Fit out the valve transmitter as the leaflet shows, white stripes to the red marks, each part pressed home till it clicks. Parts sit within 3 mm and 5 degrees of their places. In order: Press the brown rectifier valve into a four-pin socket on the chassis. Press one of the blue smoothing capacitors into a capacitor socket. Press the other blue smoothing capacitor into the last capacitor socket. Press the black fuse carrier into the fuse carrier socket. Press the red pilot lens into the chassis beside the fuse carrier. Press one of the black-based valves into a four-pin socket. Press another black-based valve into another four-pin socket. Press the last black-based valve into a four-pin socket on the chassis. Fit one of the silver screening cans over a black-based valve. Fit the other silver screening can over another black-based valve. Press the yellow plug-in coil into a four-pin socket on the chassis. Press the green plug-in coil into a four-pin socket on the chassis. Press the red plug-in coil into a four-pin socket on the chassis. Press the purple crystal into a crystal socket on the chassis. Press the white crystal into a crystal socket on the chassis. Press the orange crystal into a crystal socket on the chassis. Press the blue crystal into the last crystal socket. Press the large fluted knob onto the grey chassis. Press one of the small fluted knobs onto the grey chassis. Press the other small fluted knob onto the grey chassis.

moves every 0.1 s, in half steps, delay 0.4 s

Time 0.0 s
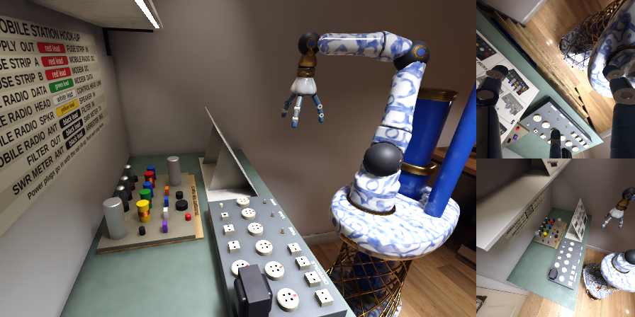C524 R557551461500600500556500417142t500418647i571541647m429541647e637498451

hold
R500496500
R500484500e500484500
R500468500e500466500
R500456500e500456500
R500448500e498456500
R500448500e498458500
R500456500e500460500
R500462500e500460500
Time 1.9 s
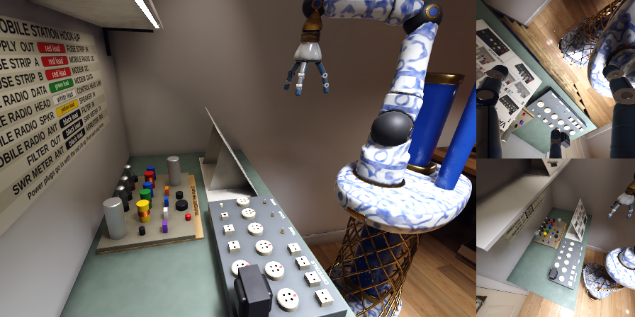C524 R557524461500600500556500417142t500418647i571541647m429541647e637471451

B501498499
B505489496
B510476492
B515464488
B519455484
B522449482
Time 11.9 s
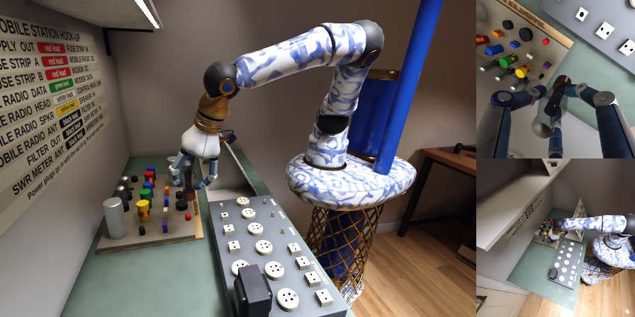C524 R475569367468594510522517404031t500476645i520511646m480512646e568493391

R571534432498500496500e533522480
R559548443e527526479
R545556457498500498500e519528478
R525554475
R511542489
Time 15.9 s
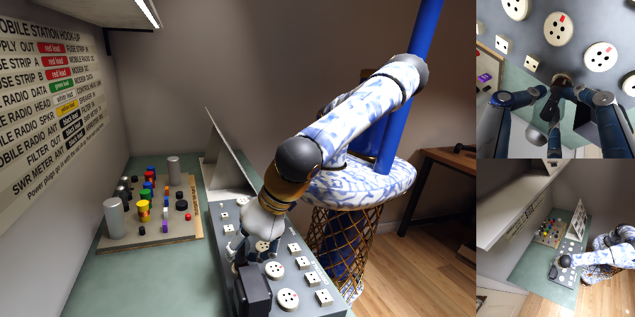C524 R504596340468594513519520404028t500477645i516509642m478510645e584509378

Rt500497500i501500500m498501500
R498500502t500498500i501501500
hold
R500496500
R500476500e506496503
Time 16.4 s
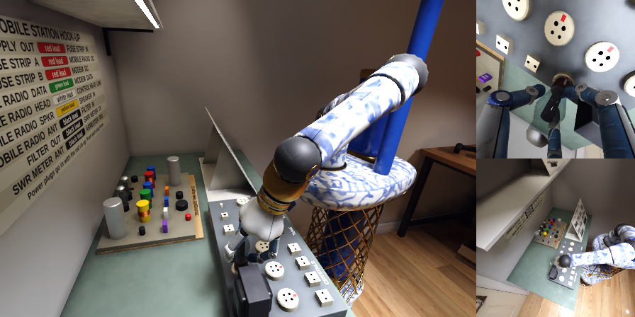C524 R504596340469594513519520404033t500474646i519510643m476511646e584509378

R500452500e507484509
R500430500i498499499e504472517
R496414503i497498499e500466520
R483408520500498498500e493460527
R469416541t500498500i502501502m499502500
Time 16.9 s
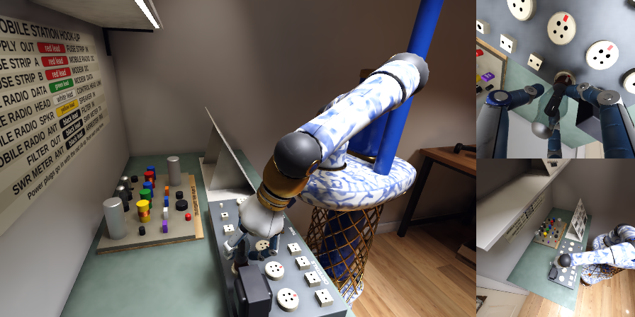C524 R504591340468594513519520404038t500472646i522512644m474512646e585507379

R450442567500498498500t500498501i505503503m499503500
R438468581500496498500t500498501i506504503
R433488589500496498500t500498501e462470528
R433498591500496498500i503502501e459478523
R431502590498496498500e455480523
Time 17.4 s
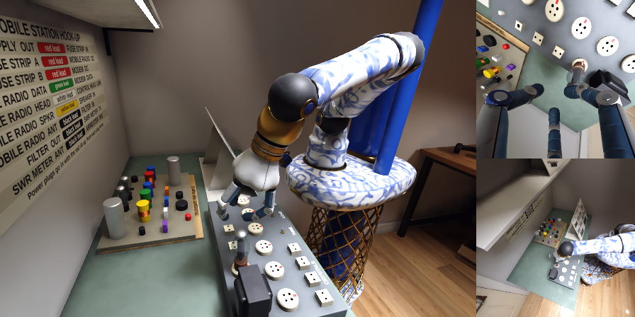C524 R499571347469594512521519404038t500471646i521511644m474513646e584498384

R431504590498496498500
R433506591500496498500
R433506591500498498500
R433506591500498498500e443496525
R433506591498496498500e441502525
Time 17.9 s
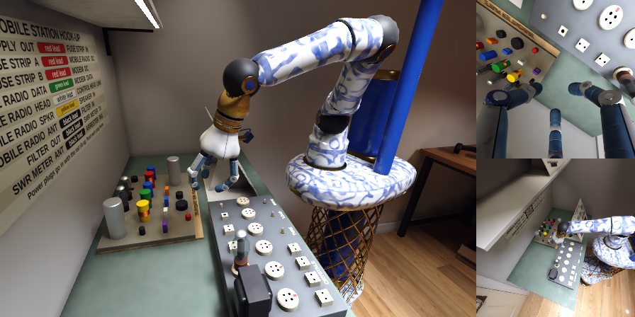C524 R479569373471595510526517405045t500469647i526515646m474515646e570489394

R433508591498496498500
R431506590500496498500
R431506590498496498500
R433506591498496498500e433514534
R433506591498496498500e433520534
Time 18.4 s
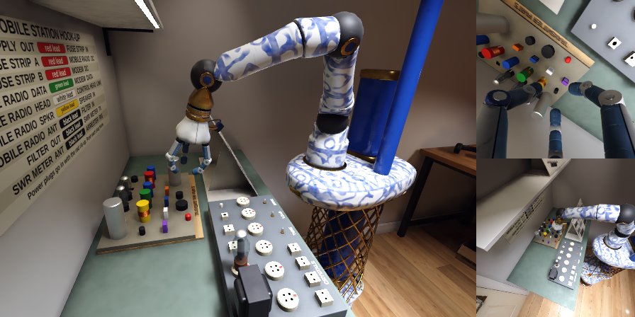C524 R462571395474596508529516406045t500469647i526515646m474515646e557488400

R431508588498496498500e431524540
R431510590498496500500e430528546
R433514591498496500500e432534550
R433518589498496500500e429542554
R433524587498496498500
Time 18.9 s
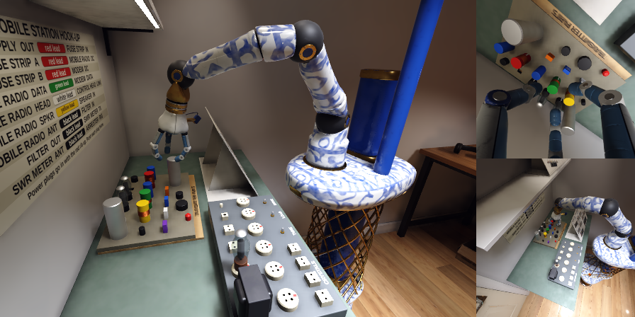C524 R443573419476597506533513407045t500469647i526515646m474515646e538491409

R436534583498496498500
R438544579500496500500
R448556566500498500500
R462562550498498500500
R479558528
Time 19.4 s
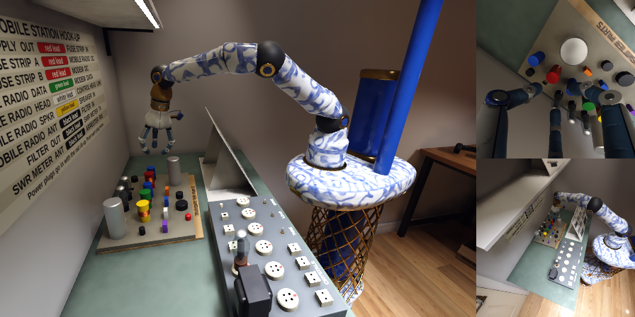C524 R425578443479598503537511408045t500469647i526515646m474515646e519502424

R490546513
R496526502
R498510500
hold
hold
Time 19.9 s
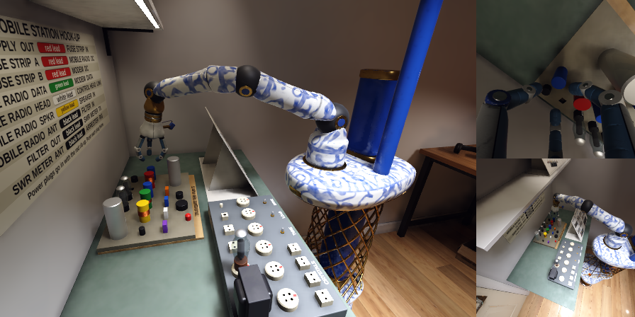C524 R414592456480598502539510408045t500469647i526515646m474515646e506518438

hold
hold
R500522500t500501500m501500500
R498546500502498502500t500507498i493496498m508496498
R498548500t500503500i499500501m501500501e493520491
R500534498500500500500t500505498i494497498m506497498e495518493
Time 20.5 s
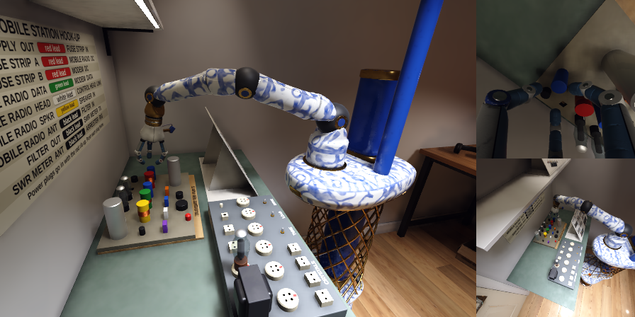C524 R414595457480598502539510408045t500469647i526515646m474515646e505520438

R500520500t500511496i486492494m513492494e498512498
R500512502t500499501i501500501m499501501e498508498
hold
Rt500493502i507504503m493505503
R500500500t500497501m496502501
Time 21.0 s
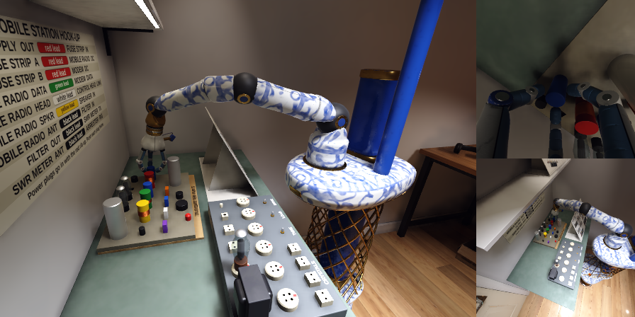C524 R414604456479598502540511409030t500476645i520511644m481511644e503524437

Rt500499500i501501500
Rt500503500i497499500m503498500
Rt500505500i495498500m505497500
Rt500505500
Rt500505500i496497500m505497500
Rt500505500i496497500m505497500
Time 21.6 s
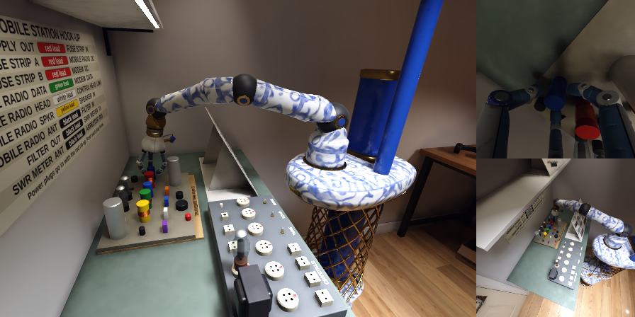C524 R414605456479598502539511409041t500472647i525514647m475514647e503525437

Rt500505500i496497500m505497500
Rt500501499i498499499m502499499
Rt500509496i489493494m511493494
Rt500517491i479488487m521488487
Rt500522489i474485483m526485483
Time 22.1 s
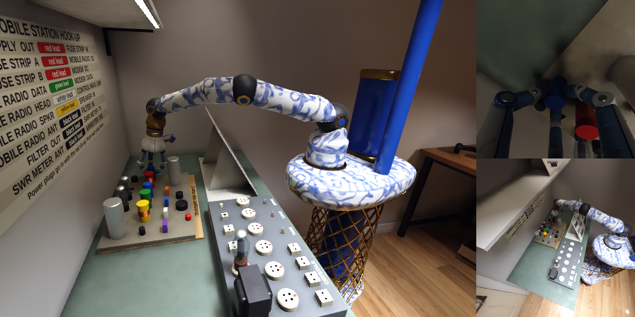C524 R414605456479598502539511409028t500478647i519511647m481511647e503525437

R500496500t500521489
R500476500
R500452500
R500430498
R500412496
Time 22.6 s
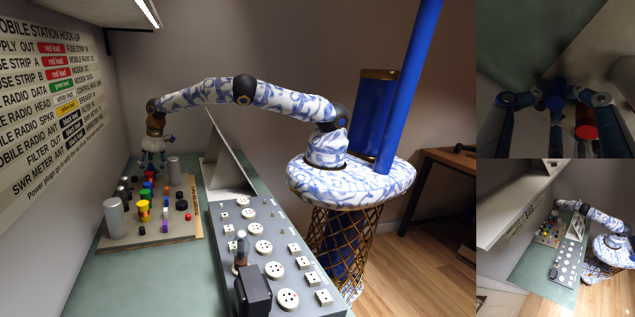C524 R414605456479598502539511409024t500480646i518510646m483510646e503525437

R507402491
R518398480
R535408460
R549424441e546436453
R559444428500500498500e557440442
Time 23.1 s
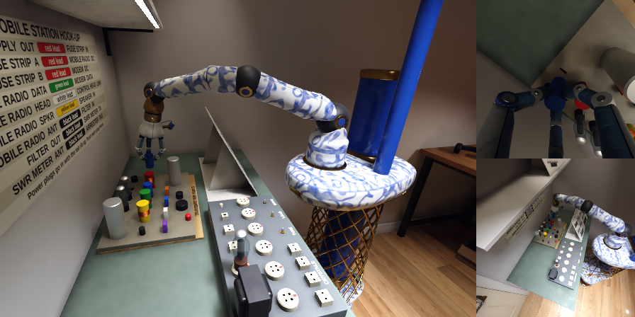C524 R414588456479598503539511409023t500480646i517510646m483510646e506518438

R566464421e561444441
R570482416e567448444
R575494414500500496500e567456448
R575502414e566464452
R573508414e564470457
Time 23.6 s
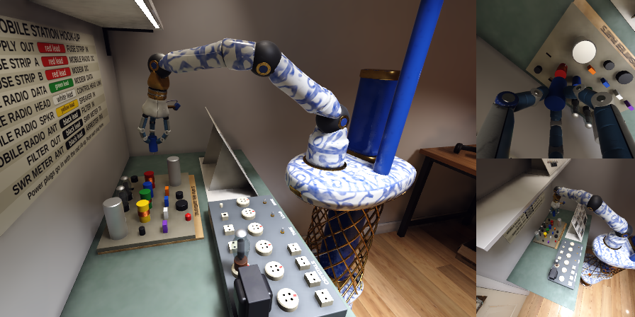C524 R426568442479598502539511409023t500480646i517510646m483510646e517502429

R572514416m524484484e561476461
R572518416e559480465
R570522416500500496500e554486468
R570524418e552490470
R570524418e552492470
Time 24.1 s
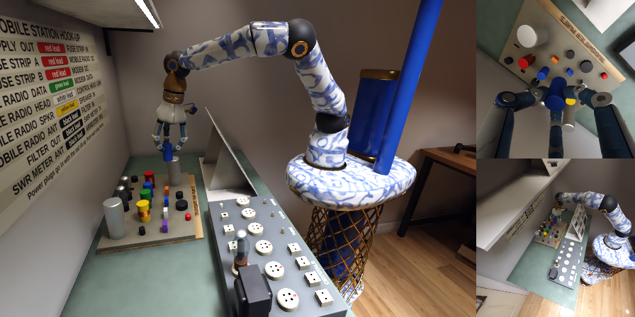C524 R445568419480598503539511409023t500480646i517510646m483510646e535490415

R570524418498500498500e550494472
R570524418e548498471
R570524418e548502471
R570524418500500498500
R570526418
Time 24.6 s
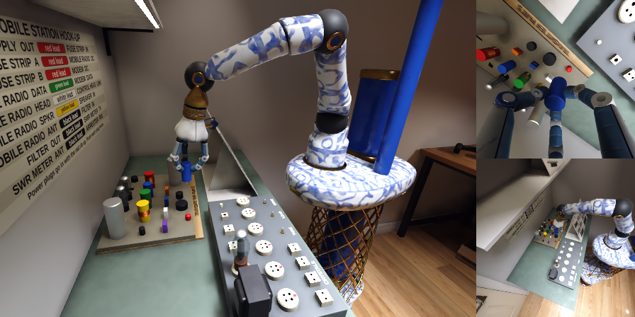C524 R467575395481598503539510409023t500480646i517510646m483510646e554485405

R568526419
R570524420498500498500e540516470
R565526425
R556528436500500498500
R540528454
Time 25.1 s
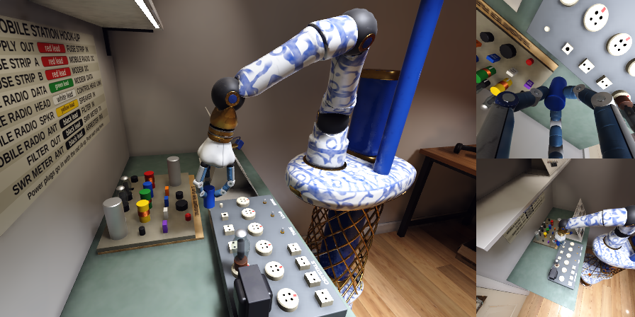C524 R486582373482598503539510409023t500480646i517510646m483510646e566487397

R524528471
R510516485
hold
hold
hold
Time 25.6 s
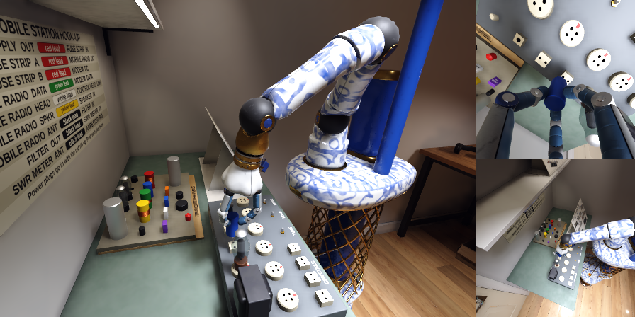C524 R499589358483598503539510409023t500480646i517511646m483510646e573491392

R500506500498498498500
R500510498
R500506498
hold
hold
hold
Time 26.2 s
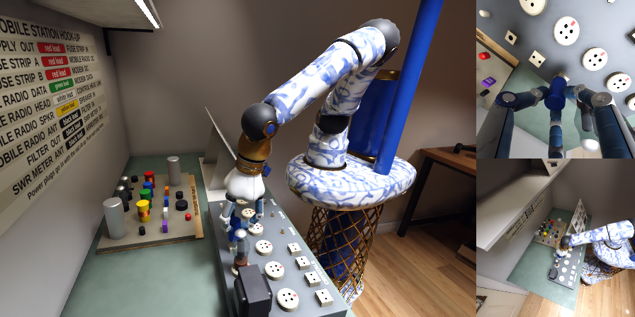C524 R500590357484599502540509409023t500480646i517511646m483510646e573492391

R500502502i476484485m524484484
R500504502
R500504500
R500502500
R500502500
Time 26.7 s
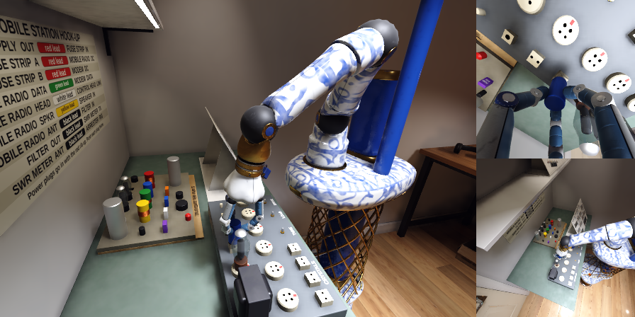C524 R500591357484599502540508409023t500480646i517510646m483510646e572492390

R500504500
R500510500
R502518500
R502524502
R500526502
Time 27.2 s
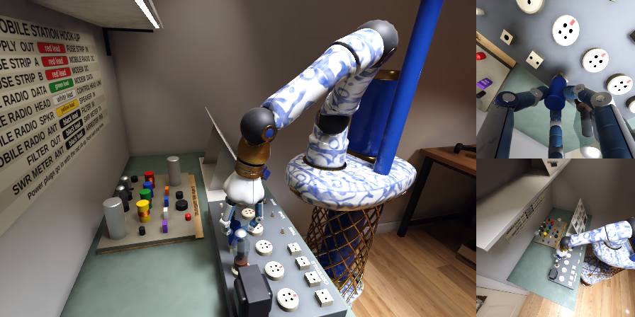C524 R500592357484599502540508409023t500480646i517510646m483510646e572492390

R500522500e501514488
Ri476486484m525486484
hold
hold
R500508502t500510496i487492494m514492494
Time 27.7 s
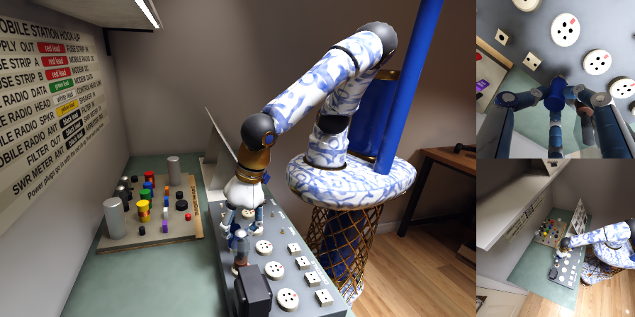C524 R500595357484599502540508409023t500480646i517510646m483509646e571493389

R500504502t500499500i500499500m500499500
R500502502i501500500m499500500
Rt500498500i501500500m499500500
Rt500498500i501500500m499500500
Rt500497500i502501500m499501500
Ri503501500m498501500
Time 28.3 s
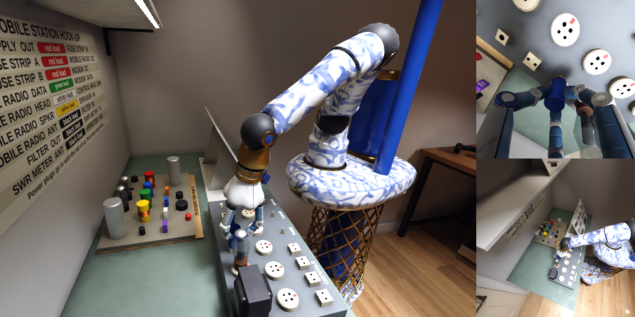C524 R500595357484599502540508409027t500479646i518511646m481511646e572494389

Ri503501500m498501499
R500496500t500499500i502501500
R500478500t500498500i502501500m497502500
R496458503
R475446521500498500500t500498501i502501501
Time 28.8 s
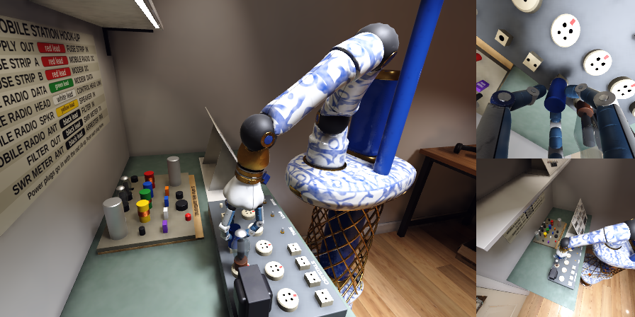C524 R500596357484599502540508409032t500475646i521512646m479512646e572494389

R455448539500494498500
R437466557500492498500
R423482567500490498500t500499500e447496520
R417496571500490496500e440506515
R417506573500490496500
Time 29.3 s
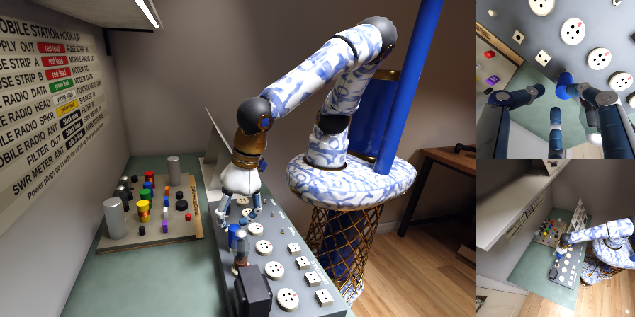C524 R496586360484599502541508409038t500473646i523513646m477514646e572491392

R417512573500490498500
R419514573500490498500
R419514573500490498500e431524520
R419514573500490498500
R417514573500490498500
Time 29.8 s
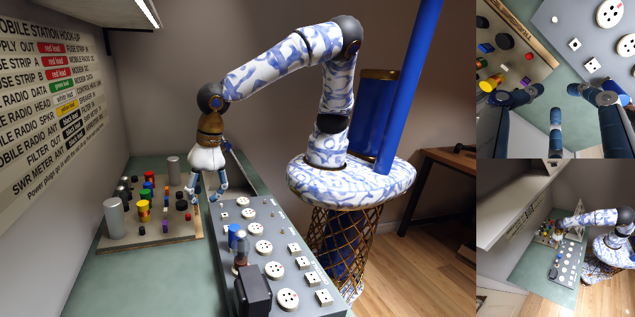C524 R475584378487599500550507414039t500472647i524514647m476514646e557490398

R417514573500490498500
R419514571500490500500
R419514571498490500500e431546538
R419514571498490498500
R417516571500490498500
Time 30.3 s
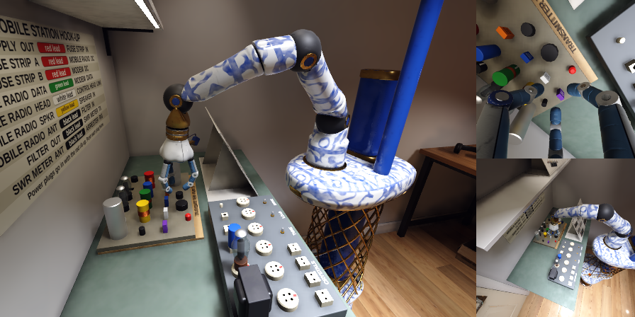C524 R453588397490600500558505419039t500472647i524514647m476514646e537497405

R424516565500490500500
R435520557498490500500
R453524541
R469526524500496502500
R485514510500498502500
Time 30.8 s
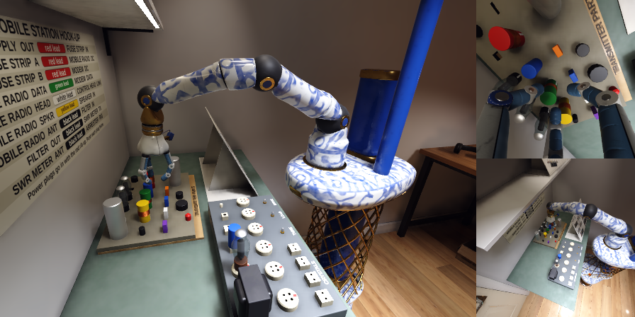C524 R431592416493600499566504425039t500472647i524514647m476514646e516511417

hold
R500500500
hold
hold
hold
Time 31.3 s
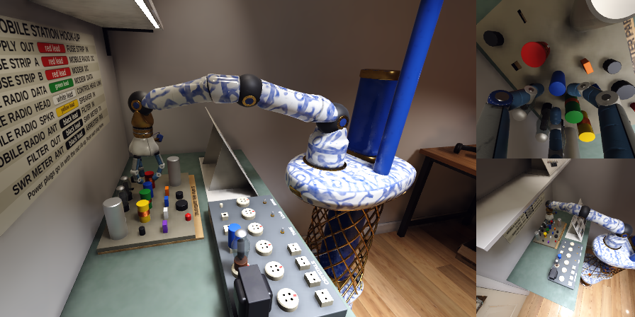C524 R421596425494600498569503428039t500472647i524514647m476514646e506524428

R502516500
R504532500
R502536500
R500528502
R500520502
R500512500
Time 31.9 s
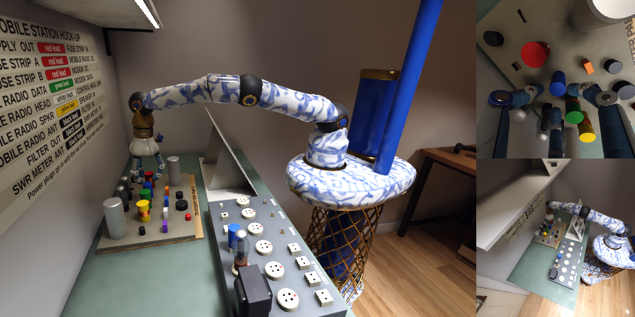C524 R421598424493600498569503428039t500472647i524514647m476514646e506524427

hold
hold
hold
Rt500505500i495497500m503498501
hold
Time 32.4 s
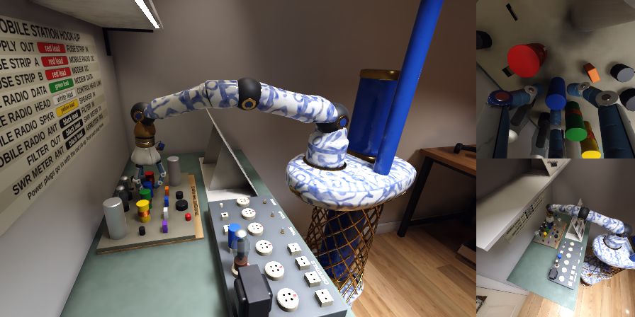C524 R422605425493600498569503428039t500472647i524514647m476514646e505526427

Rt500505500i495497500m504498500
Rt500505500i495497500m505497500
Rt500505500i495497500m505497500
Rt500505500i499499500m505497500
Rt500504498i494496497m505497497
Rt500512494i483490491m515491492
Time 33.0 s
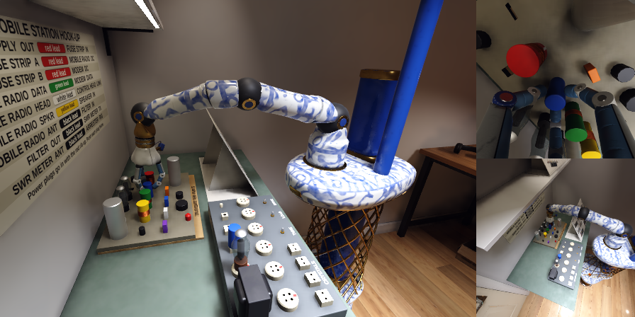C524 R422605424493600498569503428030t500477647i519511647m479512647e505526427

Rt500516492i478487487m520489488
Ri479488488m519489489
R500488500i480488488
R500468500
R502444500
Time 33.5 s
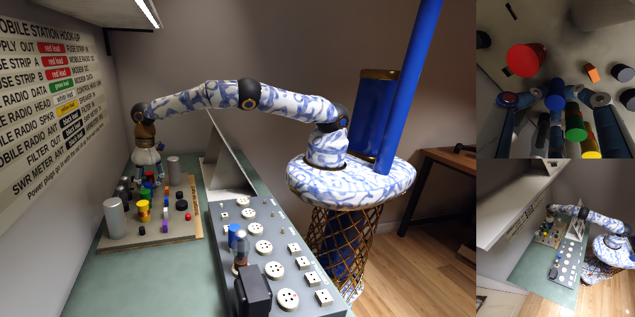C524 R422605424493600498569503428024t500480647i517510647m482510647e505526427

R502424498
R520422486e520458480
R546434467t500516492i479488488m520489489e541436457
R568452450t500518491i477486486m522487487e560420451
R581472443502500498500t500520489i475485483m524486484e566426452
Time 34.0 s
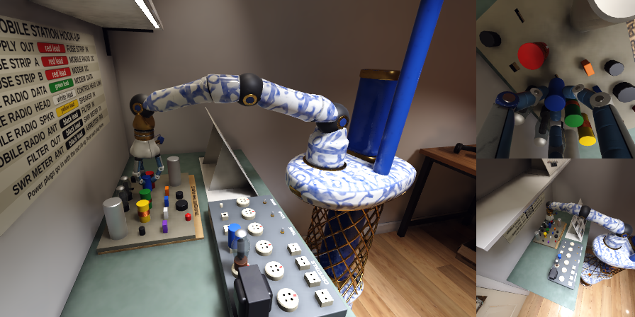C524 R422596424493600498569503428024t500480646i517510647m483510646e506523427

R586488440t500521489i474484482m525485483e568438452
R586496438e568446456
R586500438e567454462
R586504440e564460467
R586506440500500496500e562466473
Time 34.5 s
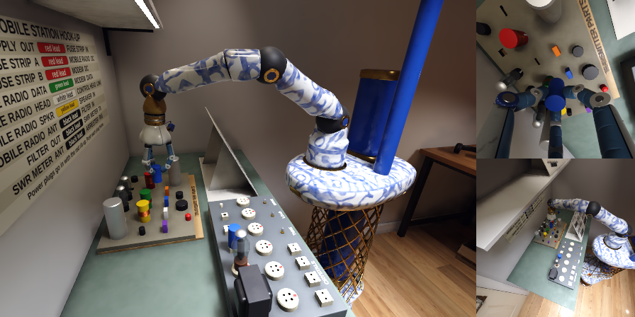C524 R437583414493600498569504428023t500480646i517510647m483510646e519506418

R586506438e561470475
R586506438e561472479
R586504440e560474483
R584504439e558478485
R584504439t500518491i477486485m522487486e556482487
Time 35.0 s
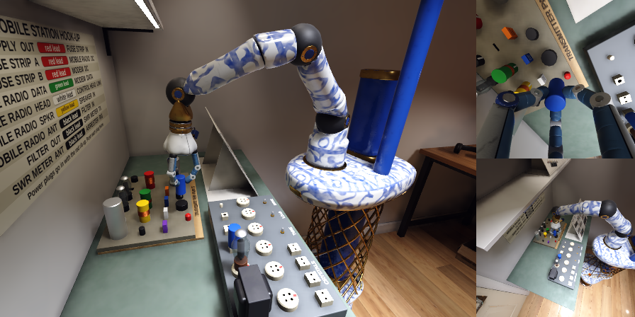C524 R460584397494600499569503428023t500481646i517510646m483510646e537493408

R582506441t500516492i479487487m520489488e552486486
R575510446t500515493i480487488m519489489e544492487
R560514457t500514493i481488489m518490490e532498488
R540520470e517502490
R522518484e507504491
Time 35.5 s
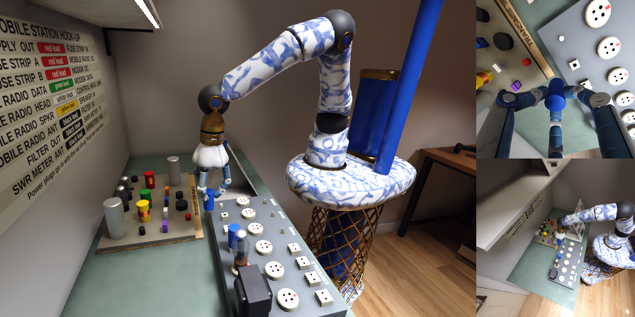C524 R483586381494600499569503428023t500480646i517510646m483510646e554486404

R509508495498500498500
hold
hold
hold
R500504500
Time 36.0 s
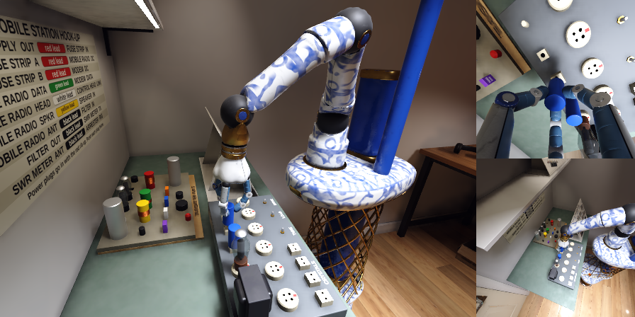C524 R495590372495600499569503428024t500480646i517510647m483510646e562485400

R502510500500500498500
hold
hold
hold
R500504500502498500500
